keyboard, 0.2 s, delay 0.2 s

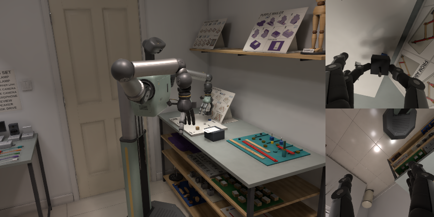R 90 448 1240, 0 100 -1, 36 1 93, 126, tips 0 -75 145, 23 74 147, 0 74 147, -23 74 147. L 376 692 2289, 0 100 0, 83 0 56, 38, tips 0 29 144, 23 -79 144, 0 -26 146, -23 -78 145. Base. Camera 800, -1 27 96, 100 5 0

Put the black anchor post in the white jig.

R> a1 L> a1 x14 B -19 6 3.3
